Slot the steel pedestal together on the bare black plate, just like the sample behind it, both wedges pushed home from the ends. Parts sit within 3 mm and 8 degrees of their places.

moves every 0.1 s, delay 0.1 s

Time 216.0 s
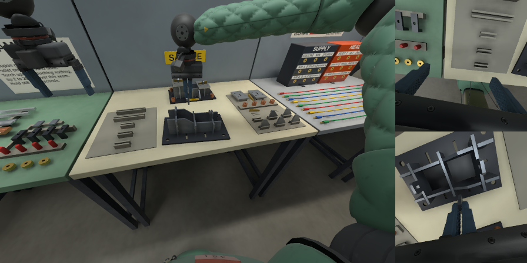C542 R493563380501600500400501498005e616494354 L406545347500600500599500511110e321498253

R495520499
R502512499
hold
hold
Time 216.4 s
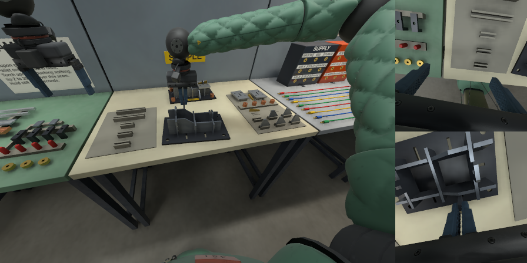C542 R487572380500600500401500488005e611498358 L406545346500600500599500511110e321498253

hold
hold
hold
hold
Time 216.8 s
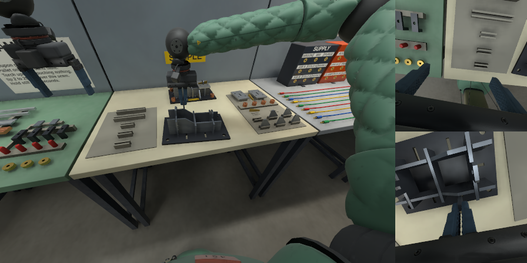C542 R487572380500600500401500488005e611498358 L406545347500600500599500511110e321498253

R503498499
hold
hold
R501499499
